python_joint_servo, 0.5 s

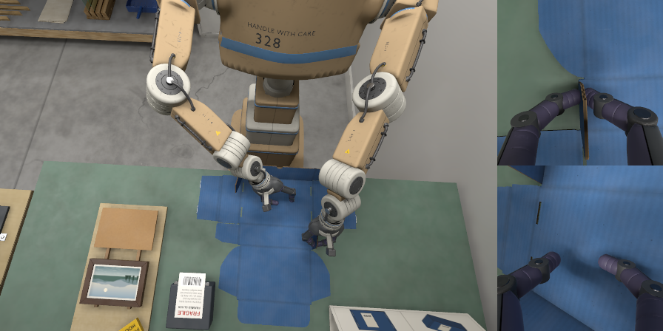R joints 87 6 -114 71 -30 4 -118, 496 26 30, 23 54 -81, 18 -84 -51, 39, tips 0 -29 146, 0 27 146. L joints 89 -14 -135 21 -49 21 -126, 625 130 48, 41 0 -91, 0 -100 0, 0, tips 0 9 144, 0 -5 143. Torso joints 531. Base. Camera 623 -84 824, -29 -2 -96, -7 100 1
right.servo_j([1.525, 0.112, -1.984, 1.231, -0.526, 0.077, -2.057])
right.gripper.move(0.039)
right.move_thumb(0.000, -0.029, 0.146)
right.move_index(0.000, 0.027, 0.146)
left.servo_j([1.547, -0.236, -2.363, 0.375, -0.857, 0.375, -2.200])
left.gripper.move(0.000)
left.move_thumb(0.000, 0.009, 0.144)
left.move_index(0.000, -0.005, 0.143)
torso.move(0.531)
base.move(0.000, 0.000, 0.000)

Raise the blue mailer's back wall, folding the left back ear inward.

right.servo_j([1.504, 0.111, -1.991, 1.220, -0.514, 0.080, -2.066])
right.gripper.move(0.070)
right.move_index(0.000, 0.058, 0.148)
left.servo_j([1.594, 0.081, -2.006, 1.065, -0.862, -0.331, -2.137])
left.move_thumb(0.000, -0.008, 0.136)
left.move_index(0.000, 0.015, 0.132)
